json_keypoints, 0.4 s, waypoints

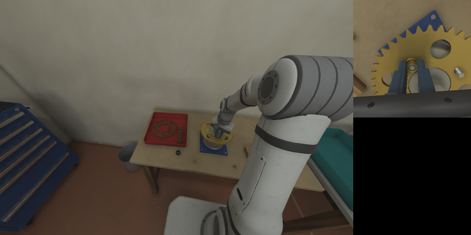R 494 -2 147, 0 0 -100, 47 88 0, 15. Base. Head 10 42. Camera 6 165 703, 73 13 -67, 18 -98 0
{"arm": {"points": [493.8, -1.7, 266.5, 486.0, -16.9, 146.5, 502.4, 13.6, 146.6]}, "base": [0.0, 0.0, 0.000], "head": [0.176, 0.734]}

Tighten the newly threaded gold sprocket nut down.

{"arm": {"points": [493.8, -1.5, 264.5, 487.0, -8.6, 144.5, 501.4, 5.3, 144.6]}, "base": [-0.1, 0.0, 0.000], "head": [0.174, 0.732]}
